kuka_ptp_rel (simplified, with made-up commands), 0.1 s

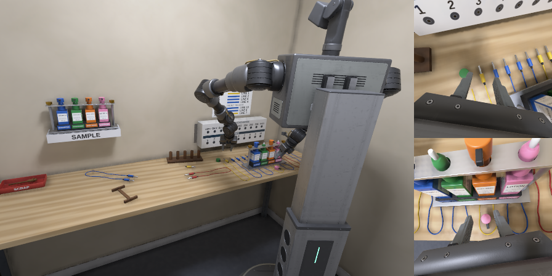R joints 65 18 -116 93 -25 -39 -71, 507 -51 899, 41 29 -86, 59 -81 0, 46. L joints 73 36 -123 88 -22 -33 -52, 582 290 904, 50 -3 -87, -6 -100 0, 46. Torso joints 946. Base. Camera -852 495 1477, 94 -4 -33, -2 -100 5

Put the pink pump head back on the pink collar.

R: PTP_REL {A1 -1.00, A2 -0.54, A3 -0.60, A4 -1.94, A5 1.57, A6 0.76, A7 -1.11}
L: PTP_REL {A1 -1.67, A2 0.13, A3 -0.18, A4 -3.92, A5 2.35, A6 2.89, A7 -2.12}
